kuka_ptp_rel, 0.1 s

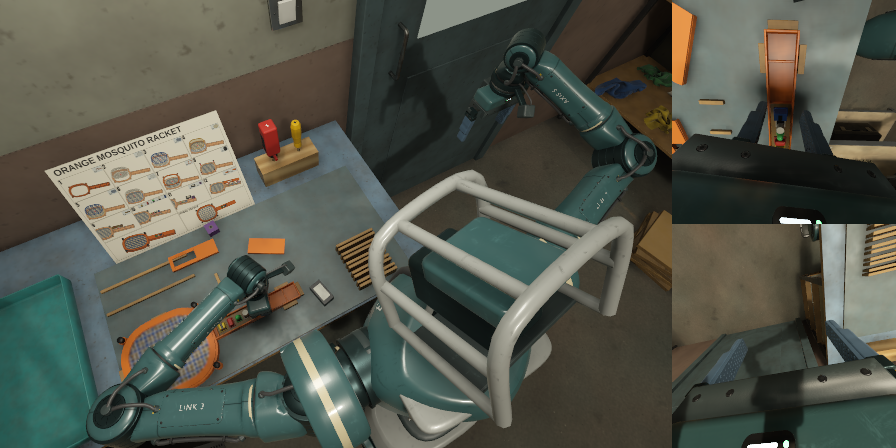R joints 126 74 -99 103 -74 113 -149, 382 -398 325, 0 0 -100, 0 100 0, 110. L joints 69 68 -82 134 -104 87 -36, 315 245 81, 0 0 -100, -98 20 0, 47. Torso joints 380. Base. Camera 28 225 989, 38 -25 -89, -48 -88 3

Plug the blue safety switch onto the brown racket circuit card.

L: PTP_REL {A1 0.82, A2 -1.71, A3 -0.91, A4 0.58, A5 -0.22, A6 0.35, A7 -1.69}
